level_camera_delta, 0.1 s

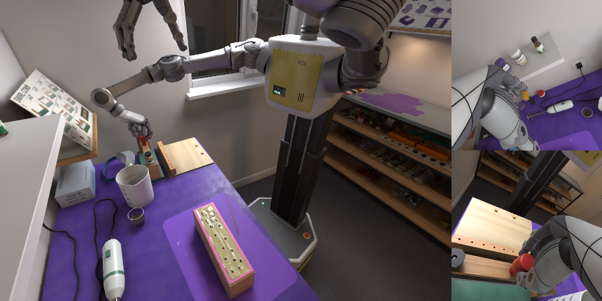R -394 516 839, 0 100 0, 99 0 11, 24, tips 15 31 134, 26 71 135, 7 70 135, -11 47 60. L -149 81 493, 0 100 0, 74 0 67, 104, tips 9 10 133, 25 -112 135, 6 -113 135, -11 -113 131. Base. Camera 687, -1 58 82, 100 1 0

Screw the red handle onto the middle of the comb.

R499503502499557499485t499515495i499492498m500494498r500499500 L500500500 B500500500
